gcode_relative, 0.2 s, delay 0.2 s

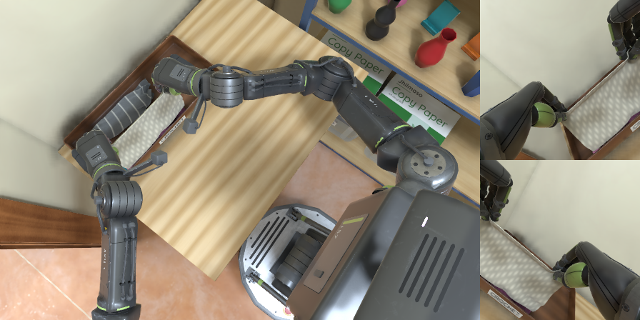R 626 -96 194, 40 5 -92, 91 12 40, 0, tips 15 40 125, 22 53 126, 4 49 127, -13 47 122, -28 49 109. L 642 99 192, 38 -11 -92, -88 25 -39, 0, tips 13 -40 126, 21 -50 125, 4 -49 125, -13 -47 122, -28 -49 109. Base. Camera 258 100 933, 14 -21 -97, -81 -59 1

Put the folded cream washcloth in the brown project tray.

T1 G91 G1 X7.5 Y0.1 Z-5.7 A0.2 B0.6 C0.0 S0.0
T2 G91 G1 X8.0 Y-0.3 Z-5.7 A0.1 B0.5 C0.0 S0.0
